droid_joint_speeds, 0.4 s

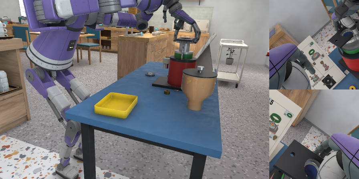R joints 132 -2 -84 55 -116 77 -125, 671 95 978, 0 0 -100, 100 7 0, 83, tips 15 -2 125, 22 97 125, 4 97 126, -12 92 121. L joints 108 53 -32 104 69 -105 27, 541 276 1064, 0 0 -100, -99 15 0, 29, tips 15 -17 124, 15 -76 125, 7 -44 74, -10 -40 66. Torso joints 314. Base. Camera 844 -873 1057, -38 86 -34, 91 42 4

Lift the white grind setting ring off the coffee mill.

[0.15, 0.33, 0.06, 0.25, 0.14, 0.11, -0.12, 0.29, 0.000, 0.000, 0.000, 0.000, 0.000, 0.000, 0.000, 0.000, 0.000, 0.000, 0.000, 0.000, 0.01, -0.01, 0.00, 0.00, 0.00, -0.01, 0.00, 0.70, 0.000, 0.000, 0.000, 0.000, 0.000, 0.000, 0.000, 0.000, 0.000, 0.000, 0.000, 0.000, -0.003, 0.000, 0.000, 0.000]
